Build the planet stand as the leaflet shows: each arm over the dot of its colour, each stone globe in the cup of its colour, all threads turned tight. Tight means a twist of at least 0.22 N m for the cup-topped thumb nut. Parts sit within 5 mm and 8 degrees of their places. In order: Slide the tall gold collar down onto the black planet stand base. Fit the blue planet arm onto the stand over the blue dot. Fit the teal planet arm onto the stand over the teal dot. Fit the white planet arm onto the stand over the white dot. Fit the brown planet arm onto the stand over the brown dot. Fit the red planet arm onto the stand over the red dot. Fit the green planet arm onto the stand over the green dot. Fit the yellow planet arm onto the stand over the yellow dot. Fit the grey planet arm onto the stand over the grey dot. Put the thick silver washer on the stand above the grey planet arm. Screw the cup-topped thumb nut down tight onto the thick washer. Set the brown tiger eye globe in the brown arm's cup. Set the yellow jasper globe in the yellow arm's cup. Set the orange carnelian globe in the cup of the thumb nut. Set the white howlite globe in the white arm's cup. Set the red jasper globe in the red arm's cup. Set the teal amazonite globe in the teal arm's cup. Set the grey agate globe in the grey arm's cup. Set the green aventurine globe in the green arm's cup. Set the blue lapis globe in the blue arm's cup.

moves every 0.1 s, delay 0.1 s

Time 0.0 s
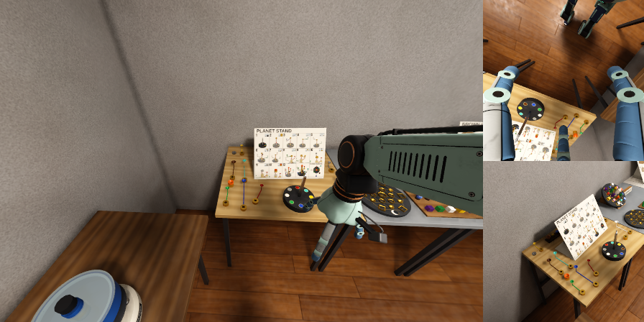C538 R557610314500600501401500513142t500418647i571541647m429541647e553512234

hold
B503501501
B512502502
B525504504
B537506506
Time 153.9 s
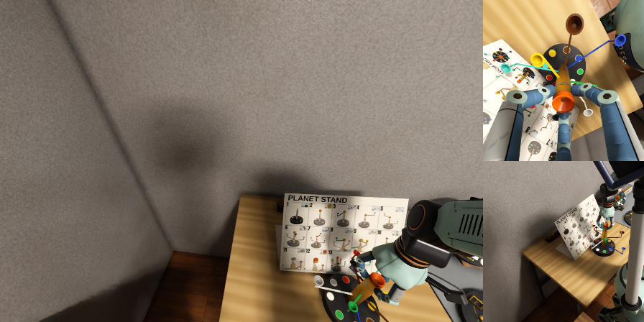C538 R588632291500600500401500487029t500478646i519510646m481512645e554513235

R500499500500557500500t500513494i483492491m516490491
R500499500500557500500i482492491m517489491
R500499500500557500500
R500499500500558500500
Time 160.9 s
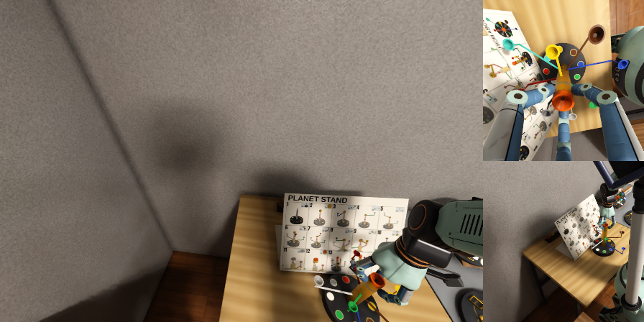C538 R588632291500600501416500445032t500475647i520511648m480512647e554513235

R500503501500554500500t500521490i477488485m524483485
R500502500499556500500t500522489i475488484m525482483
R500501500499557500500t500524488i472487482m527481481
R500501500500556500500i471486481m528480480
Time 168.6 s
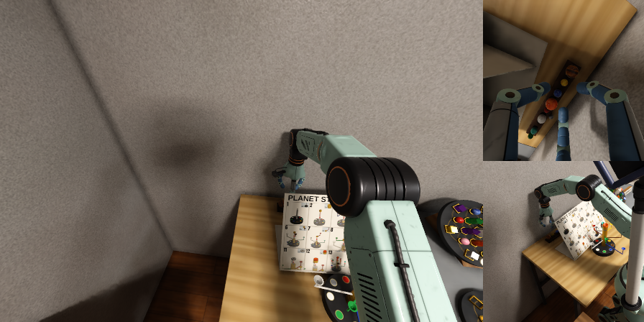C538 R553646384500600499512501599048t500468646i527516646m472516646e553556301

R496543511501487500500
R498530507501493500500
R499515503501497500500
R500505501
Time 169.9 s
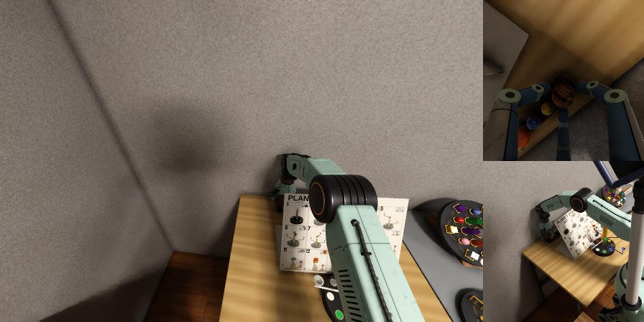C538 R551673389500600500494500600048t500468646i527516646m472516646e552574310

hold
hold
hold
Rt500505500i497498500m504498500
hold
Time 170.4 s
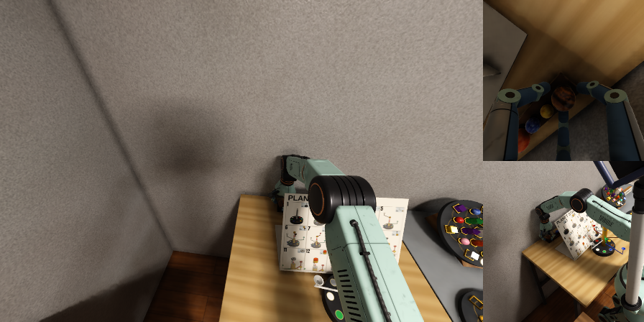C538 R551674389500600500495500600048t500468646i527516646m472516646e552575310

hold
Rt500505500i497498500m504498500
Ri497498500m503498500
Rm503498500
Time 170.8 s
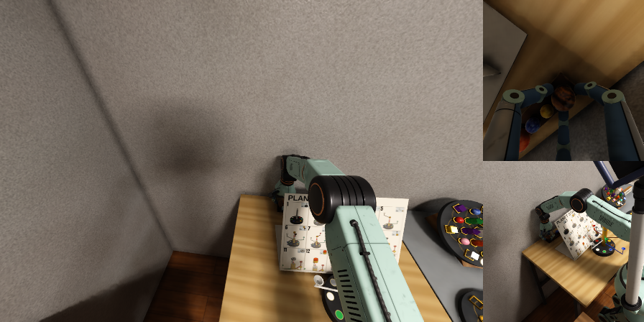C538 R551674389500600500495500600038t500474646i524514646m477514646e552575310

Rt500501500i499500500m500499500
Rt500503499i497498499m504498499
Rt500504498m504497498
Rt500505498i496497499m505497498
Rm505497498
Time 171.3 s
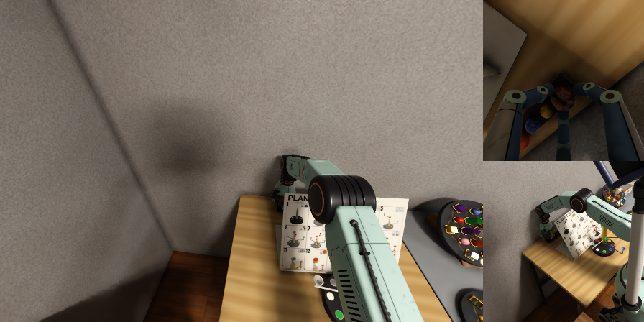C538 R551674389500600500495500600035t500475646i522513646m478513646e552575310

hold
hold
R500486500t500504499i496498499m504497499
R500471500
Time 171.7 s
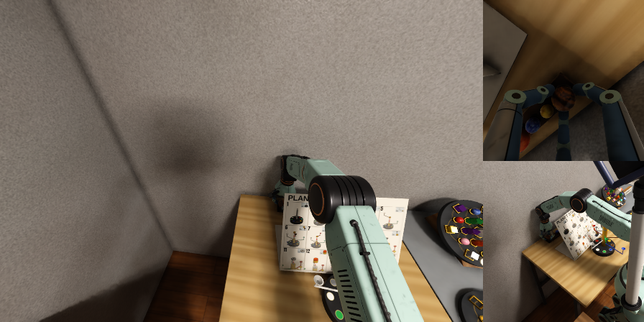C538 R551674389500600500495500600034t500476646i522512646m478513646e552575310

R501456497
R503448495500501500500
R507440491500505500500i495497498m506496498
R510437487499509500500t500505498m506496497
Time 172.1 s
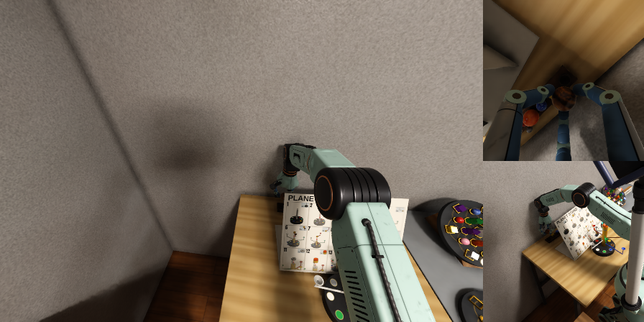C538 R551657387500600500495500600034t500476646i522513646m478513647e552564306

R513438481498511500500i494497497
R516439477498514501500m506496497
R521444471498516501500
R525448466498516500500
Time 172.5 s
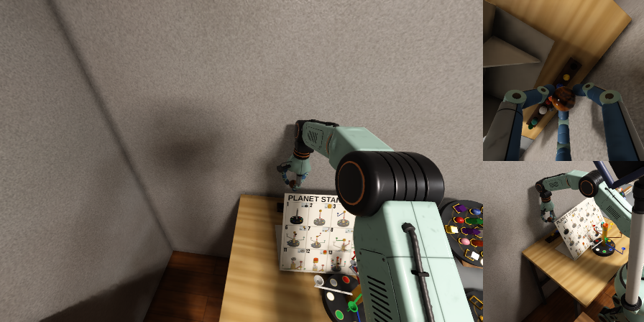C538 R557630380499600499512501599033t500476646i521513646m479513646e555548295

R528454461498517500500
R531460456498518501500
R534470452498518501500
R536478448498518500500
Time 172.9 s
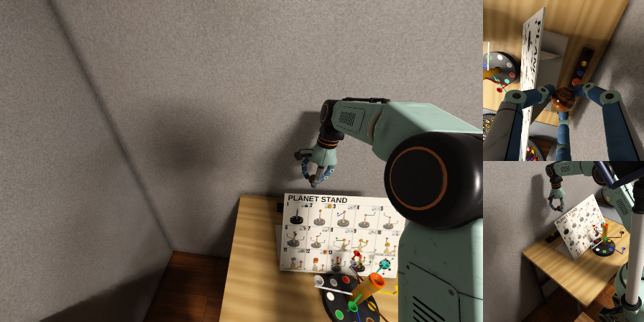C538 R569610363497600498536503593033t500476646i521513646m479513646e559532279

R535488445497517500500
R534496443497516500500
R532505442497516500500
R529511441497514500500
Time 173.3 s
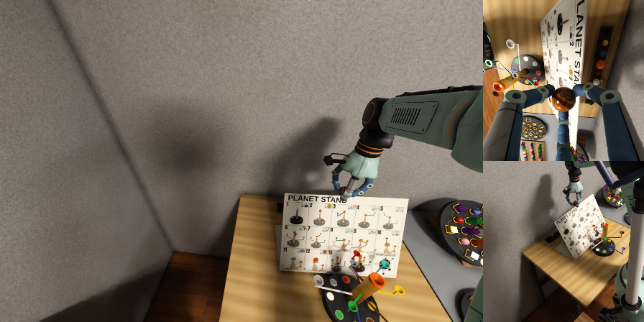C538 R584604339496600497559505581033t500476646i521513646m479513646e562521261

R526516439497511500500
R523520439498508500500
R519523440498505500500
R516525440498502501500
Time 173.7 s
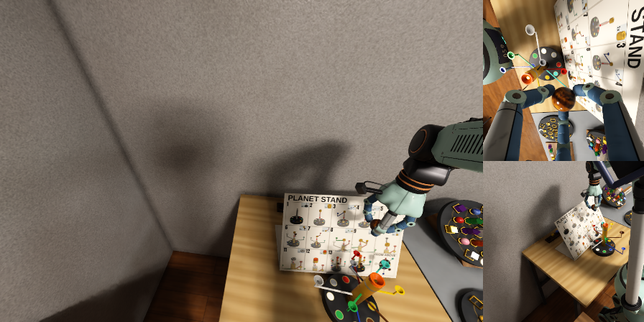C538 R595610313495600495572507569033t500476646i521513646m479513646e560515246

R513527439
R510528440
R506527442498500500500
R503524447i495496499
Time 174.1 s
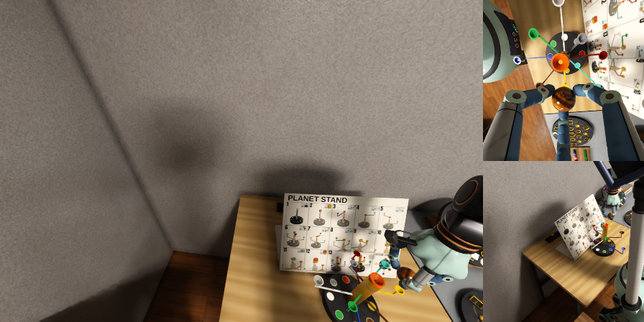C538 R601622287493600494573509568033t500476646i521513646m479513646e556513236

R501519460499499500500
R500513473
R500506487
hold
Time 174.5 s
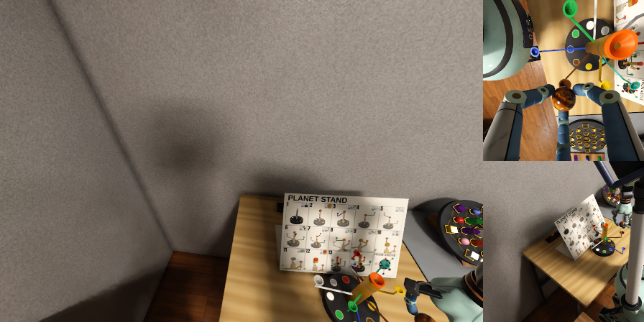C538 R601630269493600493573510568033t500476646i522513646m479513646e553512232

hold
hold
R502510501
R504520502
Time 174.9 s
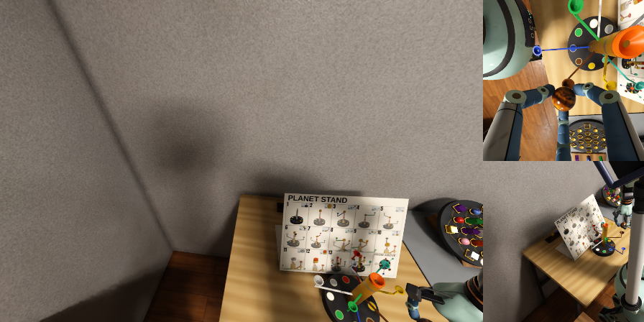C538 R601630268493599493573510568033t500476646i522512646m479513646e552512232

R503523503
R502521502
R500515500
R500509499
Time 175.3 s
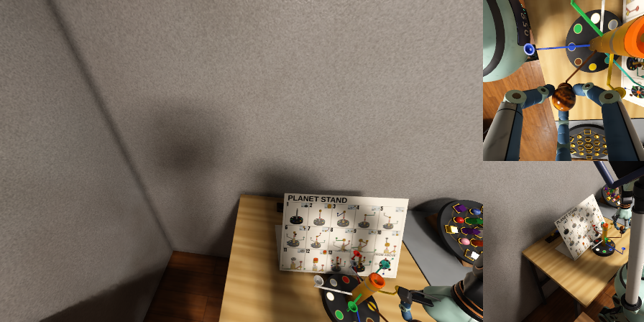C538 R602640269493599492573510568033t500476646i522512647m479513646e559514238

R500504499
hold
Ri494496497
hold
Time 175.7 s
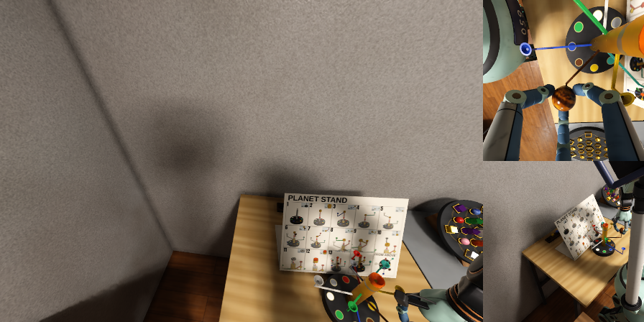C538 R602642268493599492573510568033t500476646i522512647m479513646e561514240

Rt500504499i495497498m504497499
Rt500501500i499499500m502499500
Rt500499500i501501500m499501500
Rt500497500i503502501m498502500
